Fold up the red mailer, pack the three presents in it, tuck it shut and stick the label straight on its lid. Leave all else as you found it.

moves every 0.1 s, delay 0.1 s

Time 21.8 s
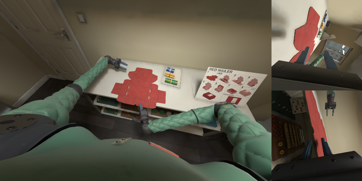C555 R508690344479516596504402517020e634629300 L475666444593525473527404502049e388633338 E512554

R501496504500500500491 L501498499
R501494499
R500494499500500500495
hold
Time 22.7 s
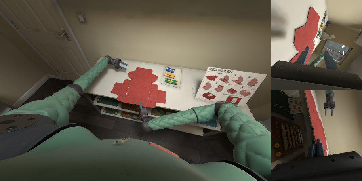C555 R509687346479515597506401516002e635628301 L475666444593525473527404502049e388633338 E512554

R504481498502500509500
R504481498502500509500
R503481498502500509500
R503481498502500509500e506496497
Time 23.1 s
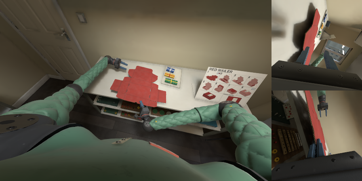C555 R510679346477510597517402514002e638626299 L475666444593525473527404502049e388633338 E512554

R503482499502500509500e505495498
R502488499502500506500e503497499
hold
hold
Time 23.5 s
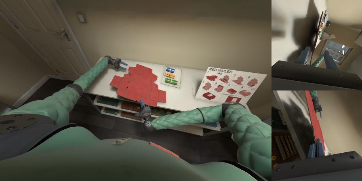C555 R511673346476505597528405511002e640625298 L475666444593525473527404502049e388633338 E512554

hold
L515502496
L529506492
L537508490
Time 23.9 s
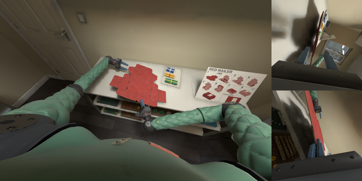C555 R511673346476504597528405511002e641625298 L480667443593525473527404502049e389633338 E512554

L535507491
R501499499500500501500 L534507491
L532506492e520504506
L519503495
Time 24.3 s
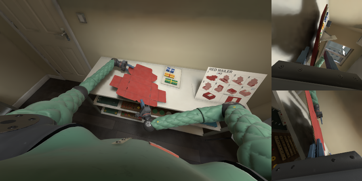C555 R511673346476504597528405511002e640625298 L494671440593525473527404502049e395638337 E512554

L507500497
hold
L500498499500500500480
hold
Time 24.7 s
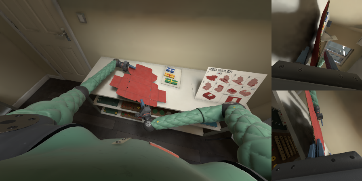C555 R511673346476504597528405511002e640625298 L497672439593525473527404502049e397638338 E512554

hold
hold
L501498499500500500479
hold
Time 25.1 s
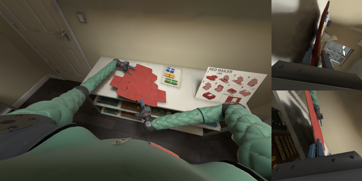C555 R511673346476504597528405511002e640625298 L497672439593525473527404502019e397638338 E512554

hold
hold
L500497498501500500493
hold
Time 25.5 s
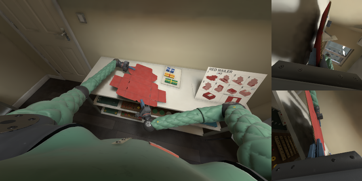C555 R511673346476504597529405511002e640625298 L497672439593525473527404502003e397638338 E512554

hold
hold
R499502500491498499500 L502492498509502495500
R499505501483497498500e507483508 L504485496518505490500
R499506502480497497500 L503482494521505488500
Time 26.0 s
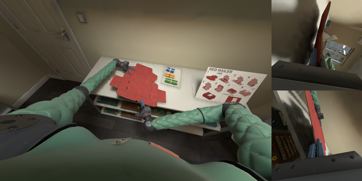C555 R511674346475508596528405516002e641624298 L497671439593524473524403496002e397639337 E512554

R499507503480497497500 L501483491521504488500
R499508504479497497500e505478513 L499483487522504487500
R499507505479498498500e502476517 L497483484522503487500
R499507506480499498500e500476518 L495486481522503488500
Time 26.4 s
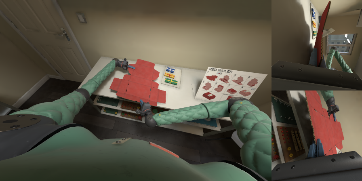C555 R510677346471537588522413544002e644616302 L497664436595516473505407464002e397642334 E512554

R498507507481499497500e497476519 L493488478522502488500
R499507508482499497500e495476519 L491491475521502487500
R499507509481500498500e495475520 L490494474519502488500
R501502510478500501500e499470518 L495496481512501492500
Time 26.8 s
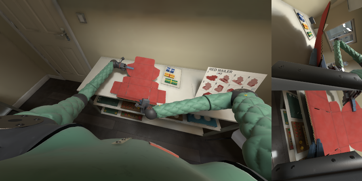C555 R509681348471563573518429568002e644606309 L494659429596508475489425435002e393648325 E512554

R502497511475500505500e503463516
R503497511474501507500e503459516
R503497511473501507500e501458517
R503499510474501506500e496460518
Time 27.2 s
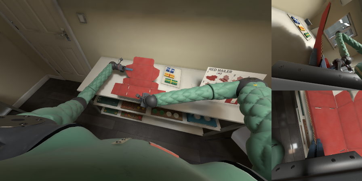C555 R510680352467582546520458589003e645591317 L492659425597504475484434426003e393651322 E512554

R503500510474501506500e492461519 L501499497
R503501510475501506500e490467517
R503502510477501505500e493490508
R503503510476501505500e497517498
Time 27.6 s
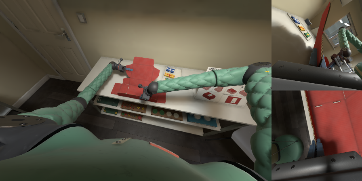C555 R511679356459591513522496598003e643574323 L492659425597504475484434426003e392651321 E512554

R503504510475502505500e498536492
R503505510475502506500e493538494
R503506510474502506500e487535499
R502506510474502506500
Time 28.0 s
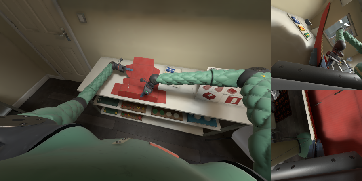C555 R512680359452585478520535591002e642583321 L492659425597504475483434427003e392651321 E512554

R501507509475501506500
R501506507481501504500
R501503503492502502500
hold
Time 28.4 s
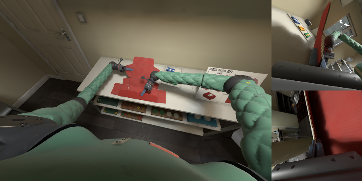C555 R512682363446567449516568572002e636595321 L492658425597504475484434427003e392651320 E512554

hold
hold
R499498497512501497500
R498496493524501495500e513474501 L501498497
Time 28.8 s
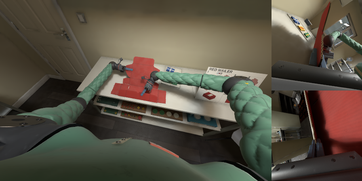C555 R512682363445566448516568571002e636596321 L492658425597504475483434427003e392651320 E512554

R498495491529501493500e513467503 L500493489503501499500
R499497490529501493500 L498490482507500498500
R498498490528501493500 L497490479508500498500
R499499491526501493500e499470509 L497491480508501498500
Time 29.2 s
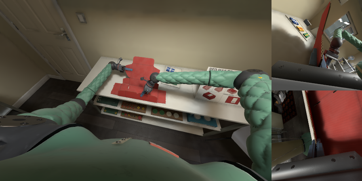C555 R511680360451585478520536591003e642583321 L491656422597504475483439423003e389652318 E512554

R499501492525501494500e497478508 L497493480507501498500
R499502493524501494500e499499501 L497494481506501499500
R499503492524501494500 L498495480506501499500
R499504492525502494500 L498495478507501499500
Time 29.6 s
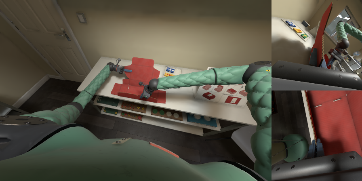C555 R511679356459591509521500598003e644575323 L490653415597504476481451415003e386654312 E512554

R498505492525502495500 L497497477507501498500e493502488
R498504495516502497500 L497498476508501498500
R499503499506502499500 L496501475508501498500
L496504476508501498500
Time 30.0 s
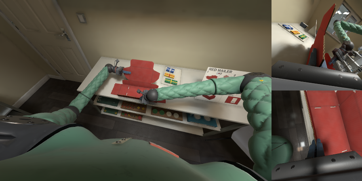C555 R510680353465586538520467592003e645587318 L488651407597505477480464409005e381656305 E512554

L496506476508501498500
L496509476508501498500
L496511477508501498500
L496512477508501498500
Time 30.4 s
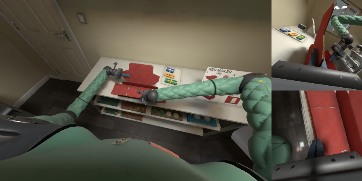C555 R510680353466586539520466592002e645587318 L486652398597505477479479404003e378659297 E512554

L496511480508501498500
L497508487506500499500
L499505494
hold
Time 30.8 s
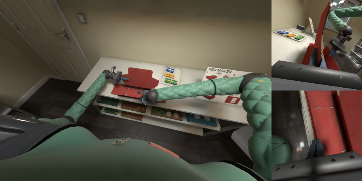C555 R510680354466586539520466592002e645587319 L485655391597505478478492403003e377661290 E512554

hold
hold
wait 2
L500501500
L501496505
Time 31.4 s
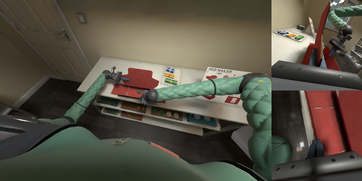C555 R510680354466586539520466592002e645587318 L485656391597505478478492403002e377661289 E512554

L503490512e506497518
L504488518500501500500e508496523
L505490520e511496524
L505493521500500500500e514497523
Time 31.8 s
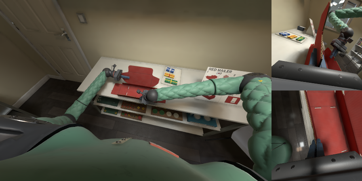C555 R510679354466586539520466592002e645587318 L486652395597505477478492403002e378660294 E512554

L505495521e515497522
L506498521501500500500e516497522
L506501520502500499514e516497521
L503501513e512499514
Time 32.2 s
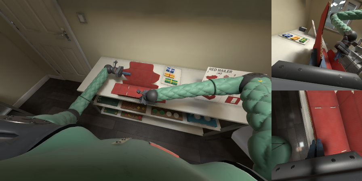C555 R510679354466585539521466592002e645587318 L488650405597505477477492403002e383658302 E512554

hold
hold
L501498498500500500517
hold
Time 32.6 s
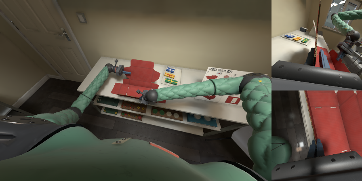C555 R510679353466585540521466592002e645587318 L488651408597505477478493403017e385658304 E512554

L500498500500500501500
L491498507497502509500
L481497515494504519500
L474495520493505524500
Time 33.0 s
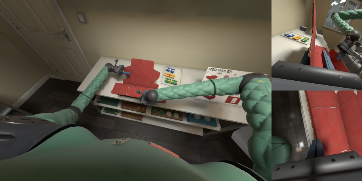C555 R510679353466585540521466592002e645588318 L487651409597510476477490403034e383656307 E512554

L473496520492505525500
R501502499 L471495521492505525500
L473496519492505524500
L483496511495503516500
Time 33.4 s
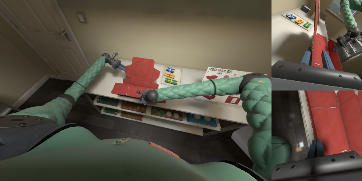C555 R510679353466585540521466592002e645588317 L476650418585539466477470408034e375639323 E512554

L494497503
hold
hold
hold
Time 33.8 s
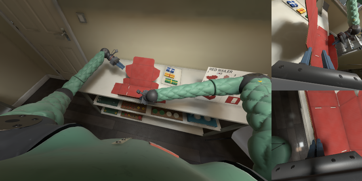C555 R510679353466585540521466592002e645588317 L471649421578549462479462410034e373633328 E512554

hold
hold
L502499499
hold
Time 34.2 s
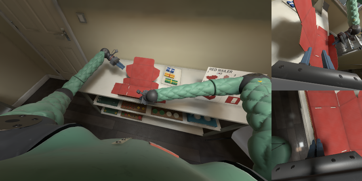C555 R510679353466585540521466592002e645588317 L471649421578549462479463410034e374633328 E512554

hold
hold
L499509500496490506495
L498520501493480511489
L497524501492476513500
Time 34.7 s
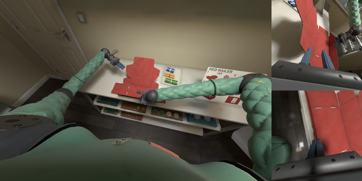C555 R510679353466585540521466592002e645588317 L471651422579551465485460410034e372633327 E512554

L496524502491475513483e487498489
L496523502491475513500
L496524502492475514495
L496524501492476513500
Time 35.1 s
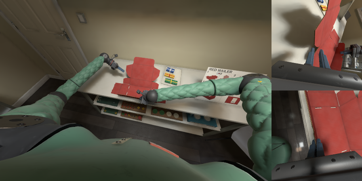C555 R510680353466585540521466592002e646588317 L469663423576563486527449418017e365633320 E512554

L495524501492476513496
L495525500491476513500
L494523501491476514495
L494524500491476514500
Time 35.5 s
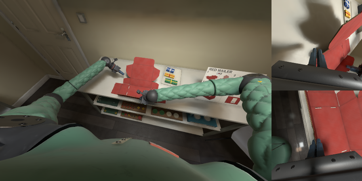C555 R510680353466585540521466592002e646588317 L467674424565576503562449441005e361632317 E512554

L498521499492477512500
L515517492494485506500
L531509485497494501500
L524496477500499501500
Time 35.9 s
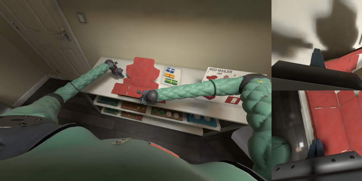C555 R510680353466585540521466592002e646588317 L468684423550586511584455469000e363633318 E512554

L511485470501500502500
L502481467501499503500
L504483468500499504500
L512487474501499505500
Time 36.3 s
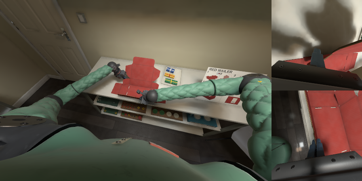C555 R510680353466585540521466591002e645588317 L474680412547587512586458471000e360633314 E512554

L521492480501499505500
L529498487501499505500
L534501492501499504500
L535505496
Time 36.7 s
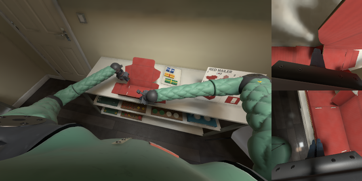C555 R510680354466585540522465591002e646588317 L482677403540590514589465472000e362635316 E512554

L530504499
L500495500
L468485497501502501500
L458481487506512503500
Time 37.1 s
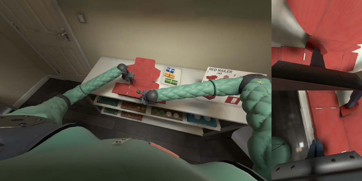C555 R510680353466585540522466591002e645588317 L490678403539591515590466472000e368638318 E512554

L465484477512523505500
L473487470517534507500
L480490465520540509500
L482490462522543509500
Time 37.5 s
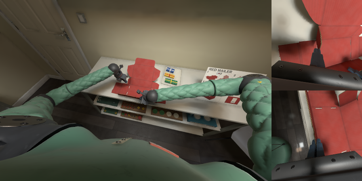C555 R510680353466585540522466591002e646589317 L475671394537591518578479441000e352626312 E512554

L482490461523544509500
L482490462523544509500
L483491461522542509500
L484495459519538509500
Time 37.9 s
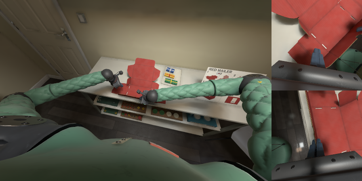C555 R510680354466585540522466591002e646589317 L467667379538589524526515405000e336610305 E512554

L485500458516532507500
L487510458509518504500
L490521461503506501500
L497534480
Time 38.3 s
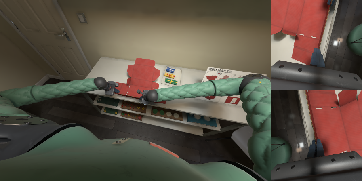C555 R510680354466585540522466591002e646589317 L461668361541587527481537409000e325596297 E512554

L505539503
L511523520
L513500528
L514489529e515511521
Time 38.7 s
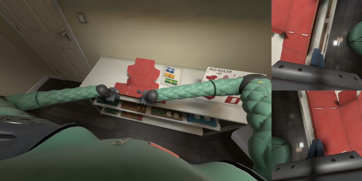C555 R511680354466585540522466591002e646588318 L462682360542587527480538410000e328603296 E512554

L516488524
L521491516
L527494505
L531497496
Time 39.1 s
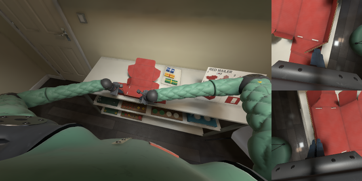C555 R510680354466585540523466591002e646589317 L469678371541587527480537409000e334608303 E512554

L533499490
L531501485
L525501484
L500496496
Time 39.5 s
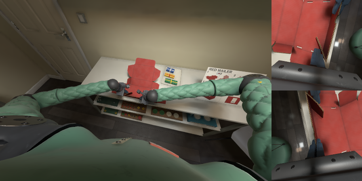C555 R510680354466585540522466591002e646589317 L481678368541587527480537409000e342619307 E512554

L474491510
L461488518
L463489518
L477492512
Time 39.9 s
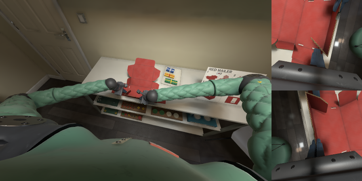C555 R510680354466585540522466591002e646589317 L474676370541587527480537409000e337612305 E512554

L492496503
hold
L501498499
hold
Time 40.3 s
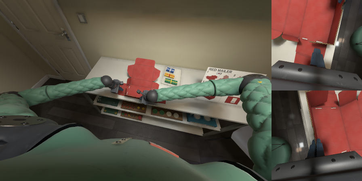C555 R510680354466585540522466591002e646588317 L469674373541587527480537409000e334607304 E512554

hold
R501501499500499500500 L498498498502499501500
R502497499500499502500 L485491494508496506500
R503492498501499504500 L471483489515493511500
